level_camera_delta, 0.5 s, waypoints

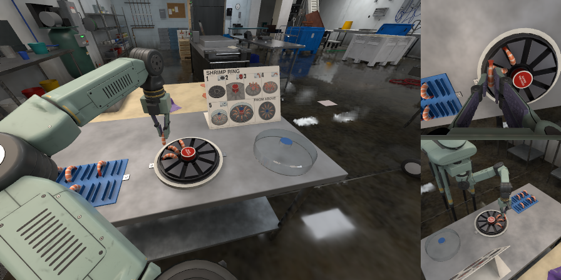R -181 341 470, -1 100 0, 100 1 -3, 12. Base. Camera 1313, 0 63 78, 100 0 0

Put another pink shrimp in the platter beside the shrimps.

R597520537500509500495 B499500500
